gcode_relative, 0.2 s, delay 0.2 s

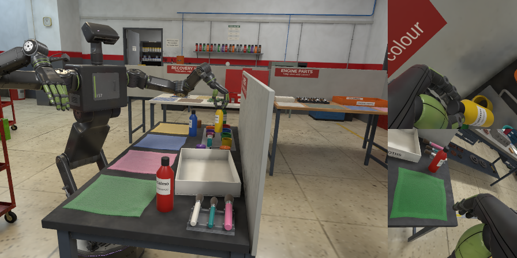R 370 -387 303, 0 0 -100, 100 0 0, 96, tips 15 -12 123, 21 106 124, 4 106 125, -13 107 122, -28 104 102. L 589 389 239, 1 -1 -100, -90 -44 -1, 18, tips 15 -27 124, 22 -60 125, 4 -60 126, -12 -54 122, -27 -56 109. Base. Camera 1360 -832 481, -59 76 -25, 78 62 4

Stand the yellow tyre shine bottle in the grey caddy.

T1 G91 G1 X0.3 Y-0.2 Z-0.1
T2 G91 G1 X15.0 Y7.7 Z-5.0 A0.0 B0.1 C1.2 S2.6
